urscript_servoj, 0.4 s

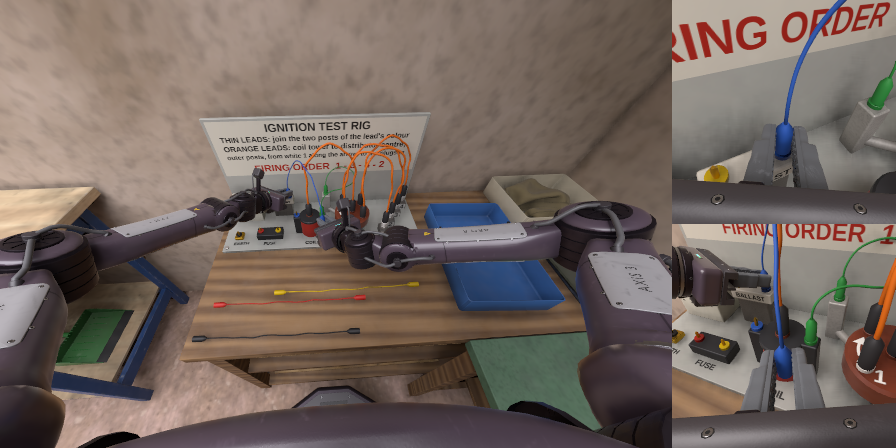R joints 80 39 -111 111 4 -47 -88, 576 6 165, 82 39 -42, 43 -90 0, 13. L joints 77 37 -106 69 1 -3 -90, 758 135 125, 79 -45 -43, -50 -87 0, 13. Torso joints 737. Base. Head -3 48. Camera 130 -4 646, 67 -4 -74, -6 -100 0
servoj([1.3981, 0.6743, -1.9289, 1.9398, 0.0627, -0.8256, -1.5313]) # right
rq_move(224) # right
servoj([1.3357, 0.6440, -1.8490, 1.1963, 0.0184, -0.0601, -1.5733]) # left
rq_move(224) # left
set_torso([0.737])
set_base([0.000, 0.000, 0.0000])
set_head([-0.0582, 0.8388])

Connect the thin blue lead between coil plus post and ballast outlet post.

servoj([1.3956, 0.6691, -1.9218, 1.9232, 0.0493, -0.8135, -1.5218]) # right
rq_move(254) # right
servoj([1.3190, 0.6184, -1.8480, 1.1498, 0.0208, -0.0390, -1.5753]) # left
rq_move(255) # left
set_torso([0.736])
set_base([0.000, 0.000, -0.0003])
